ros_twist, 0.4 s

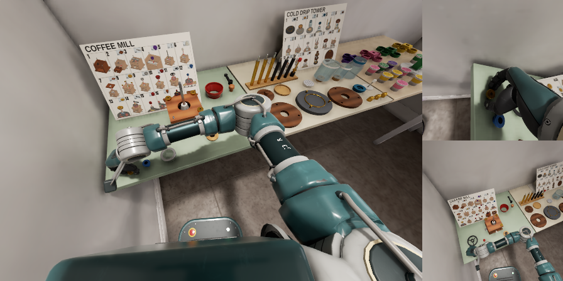R 330 281 15, -1 0 -100, 26 97 0, 33, tips 15 23 124, 24 70 125, 6 71 125, -10 40 66, -21 39 60. Base. Camera 123 -5 513, 54 -4 -84, -7 -100 0

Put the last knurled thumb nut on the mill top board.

twist: {linear: {x: 0.000, y: 0.000, z: 0.000}, angular: {x: 0.00, y: 0.00, z: 0.00}}
gripper: {position: 0.024}
thumb: {thumb_x: 0.000, thumb_y: 0.013, thumb_z: 0.000}
index: {index_x: 0.000, index_y: -0.010, index_z: 0.000}
middle: {middle_x: 0.002, middle_y: -0.012, middle_z: 0.000}
ring: {ring_x: 0.000, ring_y: 0.000, ring_z: 0.000}
little: {little_x: 0.000, little_y: 0.000, little_z: 0.000}
cmd_vel: {linear: {x: 0.000, y: 0.000}, angular: {z: 0.000}}
